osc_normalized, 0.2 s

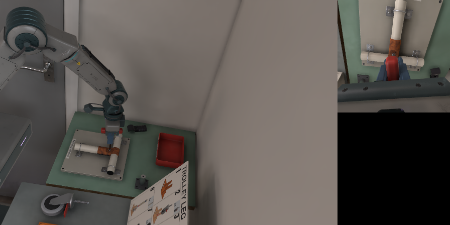R 487 177 104, -1 0 -100, -26 97 0, 17. Base. Camera 623 -705 1041, 5 76 -65, 98 10 19

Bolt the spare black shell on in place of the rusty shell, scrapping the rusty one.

[0.007, -0.009, 0.000, 0.007, 0.002, 0.677, 1.00, 0.000, 0.000, 0.000]
